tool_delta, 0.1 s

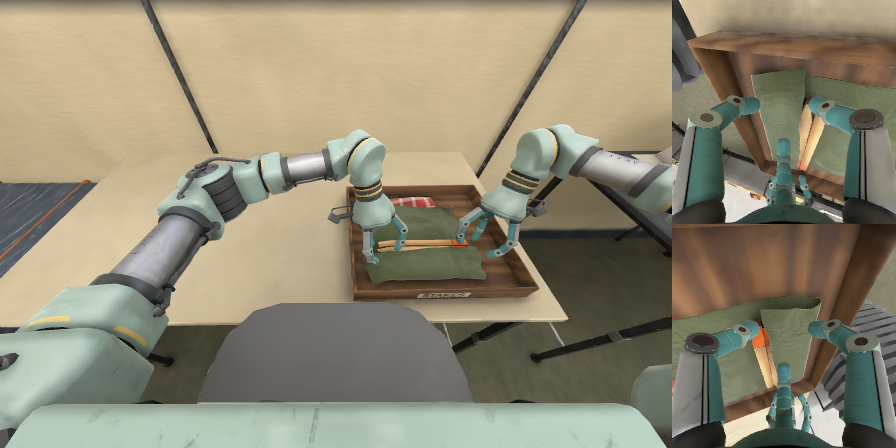R 352 464 327, -26 92 -31, -48 -40 -78, 64, tips 0 -40 147, 34 20 147, -35 20 146. L 110 467 309, 26 92 -30, -48 39 78, 63, tips 0 40 147, 34 -20 146, -34 -20 147. Base. Head 0 50. Camera 532, 0 77 64, 100 0 0

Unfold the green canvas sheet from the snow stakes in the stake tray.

R501493515500500500501t500500500i500500500m500500500 L501507516500500500501t500500500i500500500m500500500 B500500500
